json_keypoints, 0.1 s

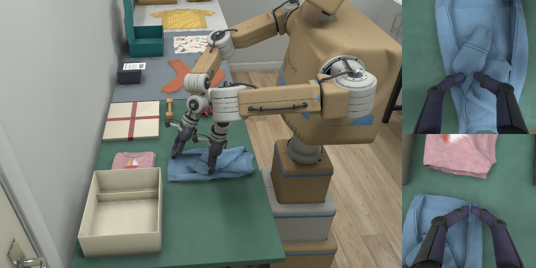R 489 -40 821, 41 12 -90, 12 -99 -7, 1, tips 0 -8 147, 0 10 147. L 354 39 825, 17 -5 -98, -1 -100 5, 16, tips 0 17 146, 0 -16 147. Base. Camera 392 987 1694, -1 -80 -60, -100 2 -1
{"right": {"points": [439.6, -54.1, 929.8, 487.5, -29.9, 821.9, 489.9, -50.5, 820.4], "thumb": [0.0, -7.6, 146.9], "index": [0.0, 9.8, 146.9]}, "left": {"points": [332.8, 44.9, 942.9, 353.4, 21.0, 825.7, 353.8, 57.5, 824.0], "thumb": [0.0, 16.9, 146.0], "index": [0.0, -16.2, 146.7]}, "base": [0.0, 0.0, 0.000]}

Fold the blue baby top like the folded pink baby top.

{"right": {"points": [440.1, -49.0, 932.1, 487.2, -17.0, 824.9, 491.4, -53.1, 822.2], "thumb": [0.0, -17.6, 145.9], "index": [0.0, 16.8, 146.9]}, "left": {"points": [333.1, 45.7, 950.5, 353.6, 20.3, 833.4, 354.0, 59.9, 831.6], "thumb": [0.0, 16.6, 146.0], "index": [0.0, -19.7, 147.6]}}
